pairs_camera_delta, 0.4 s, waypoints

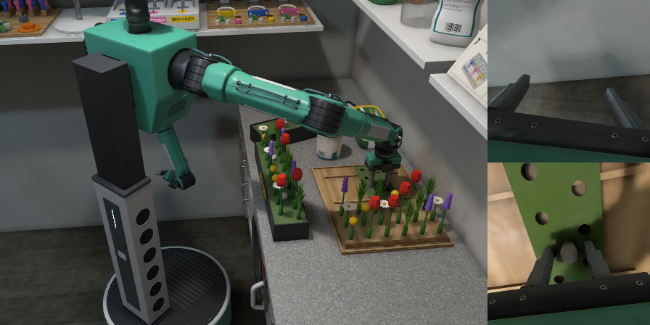R 479 72 1650, 2 82 58, 100 -7 7, 46. L -376 76 2305, -53 -3 85, 76 43 49, 110. Base. Camera 1939, -2 -83 -56

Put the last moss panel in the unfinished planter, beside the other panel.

R: position x=+0 y=+0 z=-1 rotation rx=+0.0 ry=-0.1 rz=+0.1 grip=-45 | L: position x=+0 y=+0 z=+0 | base forward=+0 left=+0 turn_left=+0.0
